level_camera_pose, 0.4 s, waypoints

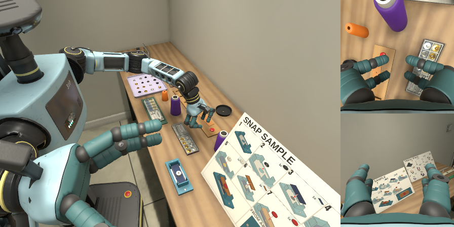R -33 212 120, 100 7 3, 2 22 -97, 112, tips 19 -66 131, 19 66 131, -19 66 131, -19 -66 131. L 116 621 621, 32 94 -13, -80 20 -57, 28, tips 19 22 109, 19 -22 109, -19 -22 109, -19 22 109. Base. Camera 703, -3 66 75, 100 4 0
R492553280600507503502522403112t500500500i500500500m500500500r500500500 L529655405532594487420520443028t500500500i500500500m500500500r500500500 B500500500

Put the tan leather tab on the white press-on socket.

L539664428518594470411502454028
